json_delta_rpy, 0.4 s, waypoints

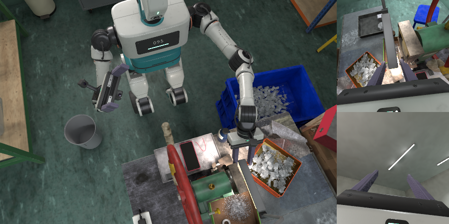R 462 -201 662, 39 35 85, 84 -51 -18, 106. L 754 184 260, 56 -7 -82, -11 -99 0, 52. Camera 800 -158 1258, -34 11 -93, 31 95 0

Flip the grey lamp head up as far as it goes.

{"right": {"position": {"x": -0.1, "y": -0.2, "z": 0.0}}, "left": {"position": {"x": 3.3, "y": 0.1, "z": -5.4}, "rotation": {"roll": -0.1, "pitch": -0.4, "yaw": 0.0}}}
